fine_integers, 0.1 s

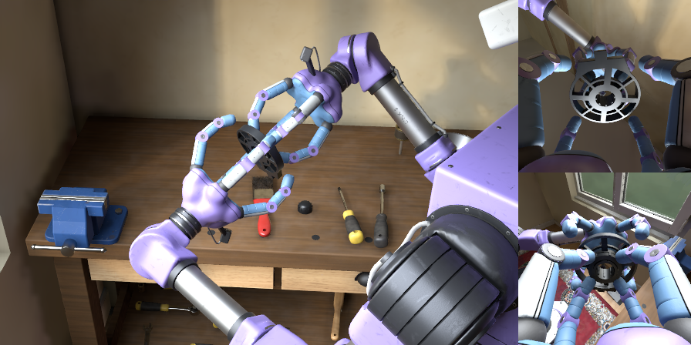R 579 -77 318, 8 92 -37, 67 -33 -67, 51, tips 0 -34 178, 36 1 178, -1 37 178, -35 0 178. L 582 -45 307, -6 -92 39, 64 -33 -69, 138, tips 0 80 179, 79 1 178, 0 -77 179, -78 1 179. Camera -190 772 1066, 56 -59 -58, -73 -69 0
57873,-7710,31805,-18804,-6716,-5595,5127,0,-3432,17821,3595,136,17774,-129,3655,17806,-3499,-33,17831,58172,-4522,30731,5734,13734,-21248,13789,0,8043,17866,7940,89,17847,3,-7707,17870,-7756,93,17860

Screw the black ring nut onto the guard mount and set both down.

57871,-7712,31813,-18805,-6709,-5590,3665,0,-1237,16717,495,236,16274,-70,275,16011,-299,-33,16131,58163,-4526,30727,5734,13729,-21239,14037,0,7996,17858,8040,-11,17847,-50,-7981,17850,-7980,33,17839
